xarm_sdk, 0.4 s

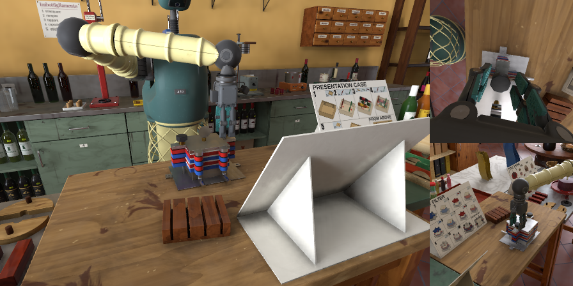R 743 91 144, 0 -1 -100, 100 -3 0, 50. Base. Camera 1468 -117 388, -91 22 -36, 23 97 0
arm.set_servo_cartesian([743.4, 91.4, 144.4, -179.9, 0.6, 88.1])
arm.set_gripper_position(379)
base.move(0.0, 0.0, 0.0)

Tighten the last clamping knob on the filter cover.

arm.set_servo_cartesian([742.5, 92.0, 144.6, -179.7, 0.1, 136.4])
base.move(-0.2, 0.0, 0.0)
